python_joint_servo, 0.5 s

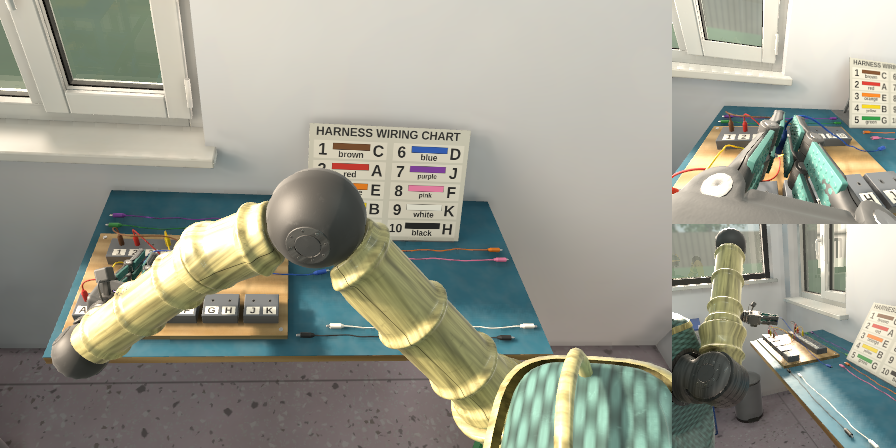R joints 138 -12 25 96 -90 -86 -32, 831 -94 167, 48 -85 -21, -88 -45 -17, 11. Torso joints 464. Base. Camera 204 245 931, 37 -62 -69, -81 -58 10
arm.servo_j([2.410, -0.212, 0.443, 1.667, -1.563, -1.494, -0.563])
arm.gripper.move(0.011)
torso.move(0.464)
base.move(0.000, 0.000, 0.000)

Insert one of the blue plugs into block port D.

arm.servo_j([2.270, -0.224, 0.474, 1.735, -1.855, -1.647, -0.560])
arm.gripper.move(0.000)
torso.move(0.465)
